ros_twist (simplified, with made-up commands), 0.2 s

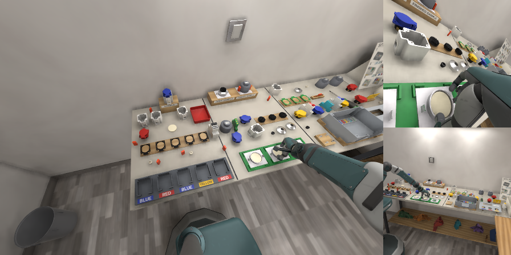R 460 402 26, 0 0 -100, 73 69 0, 33, tips 15 15 113, 15 81 112, 6 44 65. Base. Head 76 55. Camera -43 243 633, 14 56 -82, 97 -24 0

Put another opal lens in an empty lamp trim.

twist: {linear: {x: 0.002, y: 0.003, z: 0.044}, angular: {x: 0.00, y: 0.00, z: 0.00}}
gripper: {position: 0.041}
thumb: {thumb_x: -0.001, thumb_y: -0.005, thumb_z: 0.001}
index: {index_x: 0.000, index_y: 0.000, index_z: 0.000}
middle: {middle_x: 0.000, middle_y: 0.000, middle_z: 0.000}
cmd_vel: {linear: {x: 0.000, y: 0.000}, angular: {z: 0.00}}
head: {pan: 0.00, tilt: 0.00}
